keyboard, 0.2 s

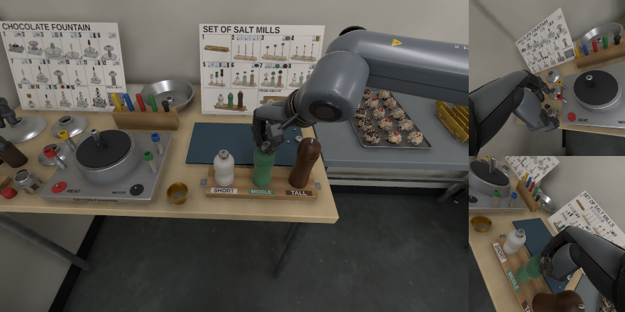R 72 363 354, -1 100 0, -46 0 89, 16, tips 16 30 124, 25 62 125, 6 63 125, -14 43 56. L -444 284 315, -1 100 0, 46 0 -89, 56, tips 17 -10 124, 27 -83 125, 6 -83 124, -13 -40 66. Base. Head 0 49. Camera 1390, 0 75 66, 100 0 0

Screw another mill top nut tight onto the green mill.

R> a1 r1 e15 x15
